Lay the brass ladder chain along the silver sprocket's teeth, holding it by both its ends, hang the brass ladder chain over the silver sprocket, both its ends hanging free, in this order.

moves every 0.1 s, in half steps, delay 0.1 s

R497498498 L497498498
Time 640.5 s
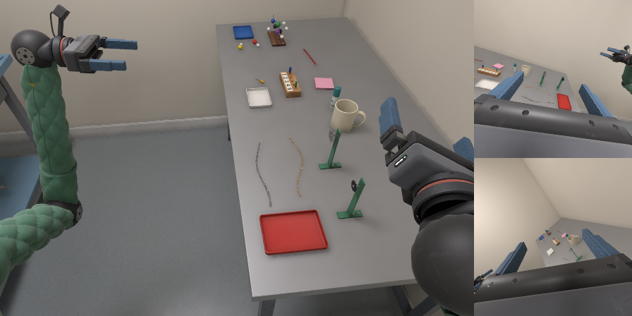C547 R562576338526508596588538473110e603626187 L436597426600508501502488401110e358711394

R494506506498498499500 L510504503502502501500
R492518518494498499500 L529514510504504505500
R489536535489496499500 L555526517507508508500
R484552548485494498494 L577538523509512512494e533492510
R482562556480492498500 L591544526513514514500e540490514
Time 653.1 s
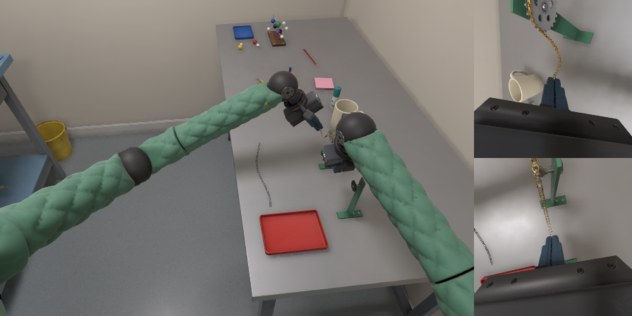C547 R570681407507595530599489510000e600653271 L565680450563578503423563492001e418677408

R493524533515498502500 L501524466491508500500
R495516529511500501500 L502516469491506500500
R496508523507500499500 L500510475494504499500
R496506516504500500500 L499504481496504500500
R495500509 L499500490
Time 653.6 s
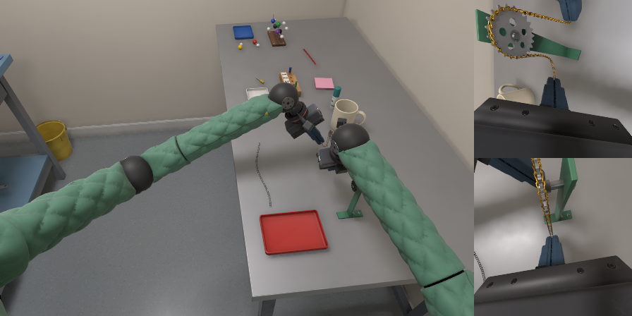C547 R569688415506591541599489510000e598658273 L566687442563577493422563492001e418682406

R496496502503500499500 L499496495498500499500
R497494501
hold
L497496501
hold
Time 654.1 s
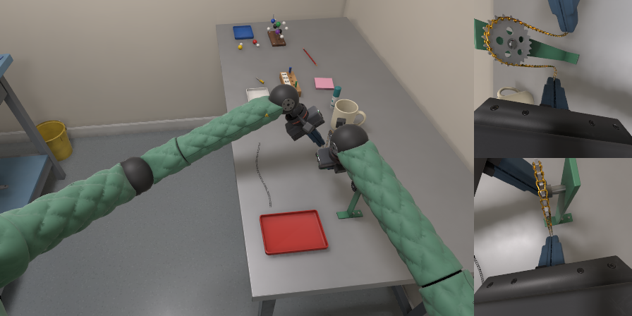C547 R568688417506590543599488509000e598659273 L567687441563577492423563492001e418683405

hold
hold
hold
hold
hold
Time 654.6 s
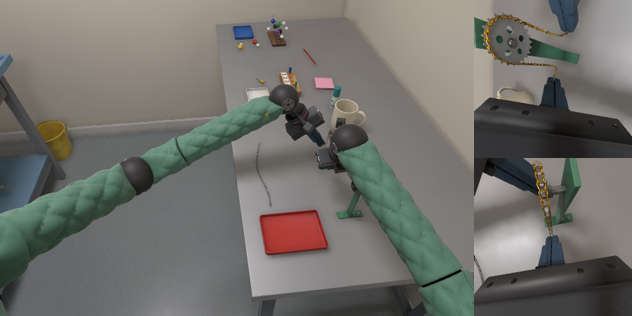C547 R568688417506590543599489509000e598659273 L567687441563577492423563492001e418683405

hold
hold
hold
hold
hold
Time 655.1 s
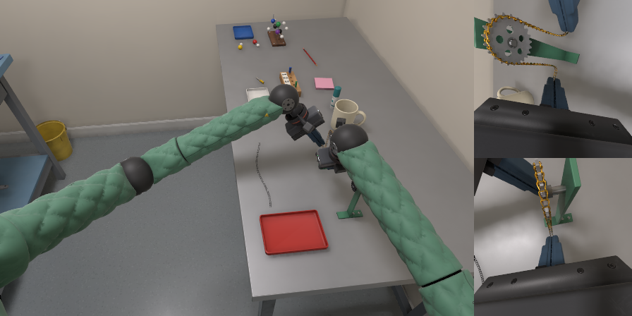C547 R568688417506590543599488509000e598659273 L567687441563577492423563492001e418683405

hold
hold
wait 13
R498496499500500500528 L498496499500500500527
hold
hold
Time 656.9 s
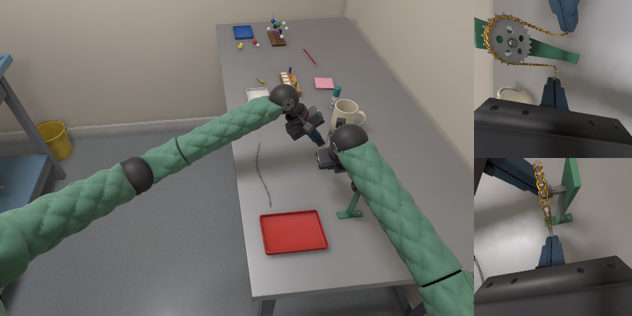C547 R569688417506590543599489509000e598659273 L567687441563577492422563492001e418683405

L496496500
hold
hold
R495492497 L496492500
R495482493 L488484500497504498500
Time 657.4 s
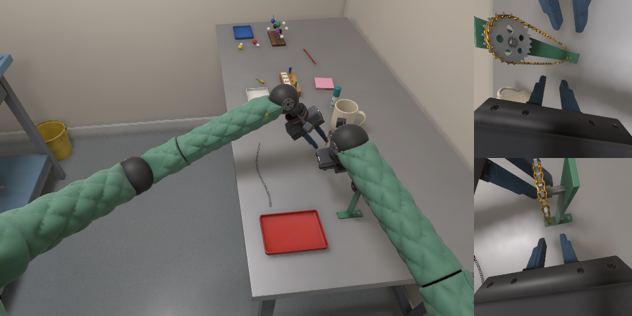C547 R569688417506590543599489509028e598659273 L567687441563577492422563492028e418683405

R492470486502500501500 L479472504494506499500
R489458480 L471462506491508500500
R484448472503500499500 L466452511489510499500
R478436467503498499500 L461442519487512499500e504476509
R469428462 L456430528485512498500e509470512
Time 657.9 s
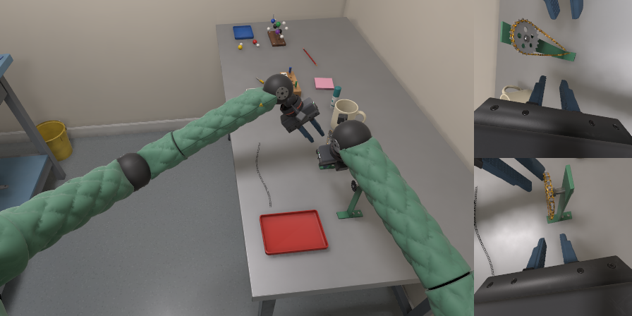C547 R567680413506589544599489509028e600656270 L561680442563576483423563492028e415680408

R461420459502500501500 L454422532485512498500e510462515
R456418456502500501500 L451420537487512499500
R453420457502500501500 L453418538487512499500
R453424457502500501500 L455420539488510498500
R456432461502500501500 L460428537489508499500
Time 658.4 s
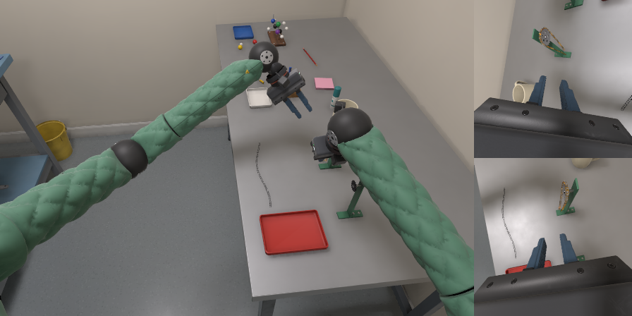C547 R557660402505588546599489510028e602649267 L550661451561572467422563493028e414671413

R460442466 L468440532491506500500
R468454475 L474452525494504499500
R479472484500498500500 L482472515497504501500
R488486493 L492484507500502500500
R497494498
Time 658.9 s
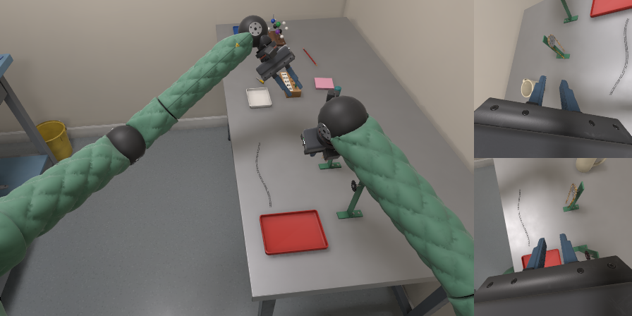C547 R548647394505588547599489510028e604644266 L543647459560569459422563492028e414661417

L497498498
hold
R496496500
hold
hold
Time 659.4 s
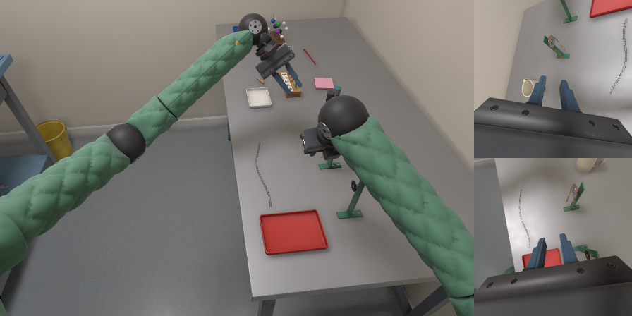C547 R548647394505588547599489510028e604644266 L543647459560569459422563493028e414661417

hold
hold
hold
hold
hold
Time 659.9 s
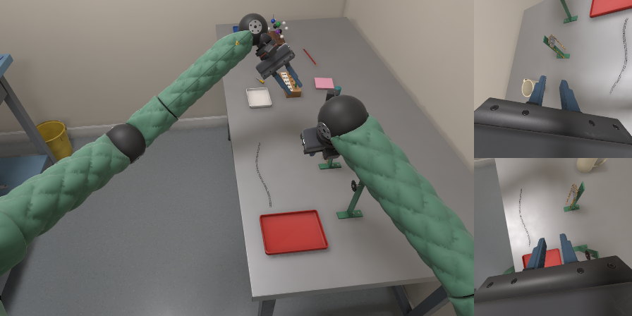C547 R548647394505588547599489510028e604644266 L543647459560569459422563493028e414661417

hold
hold
hold
hold
hold
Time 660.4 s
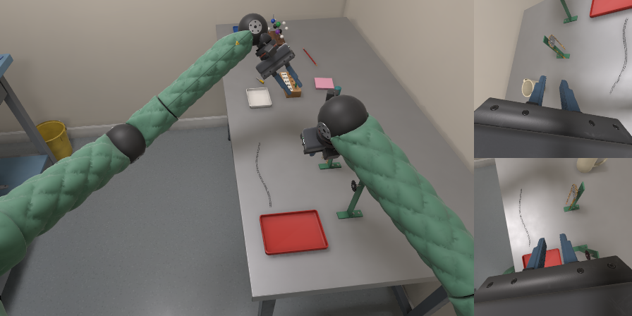C547 R548647394505588547599489510028e604644266 L543647459560569459422563493028e414661417

done
